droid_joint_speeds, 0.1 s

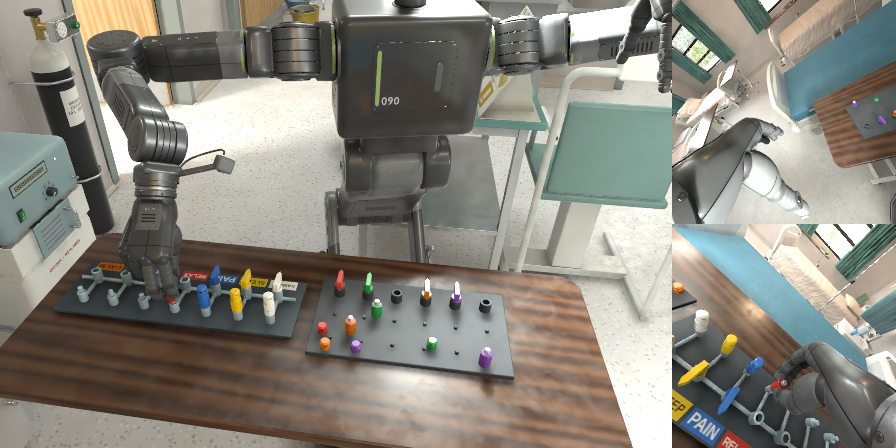R joints 114 92 -119 118 -118 54 -138, 417 -436 929, 0 0 -100, 99 -12 0, 7, tips 15 37 124, 24 59 125, 6 58 125, -10 43 56, -22 42 51. L joints 120 65 -65 121 95 -107 56, 352 267 1226, 0 0 -100, -100 0 0, 96, tips 15 12 123, 21 -106 124, 4 -106 125, -13 -107 122, -28 -104 102. Torso joints 284. Base. Camera 1052 -239 1476, -82 8 -57, 9 100 0

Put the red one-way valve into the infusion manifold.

[-0.12, -0.26, 0.01, 0.27, -0.87, 0.74, 1.98, 1.00, 0.000, 0.000, 0.000, 0.000, 0.000, 0.000, 0.000, 0.000, 0.000, 0.000, 0.000, 0.000, 0.000, 0.000, 0.000, 0.00, 0.00, 0.00, -0.01, -0.01, 0.00, 0.00, 0.00, 0.000, 0.000, 0.000, 0.000, 0.000, 0.000, 0.000, 0.000, 0.000, 0.000, 0.000, 0.000, 0.000, 0.000, 0.000, 0.000, 0.000, 0.000, 0.00]
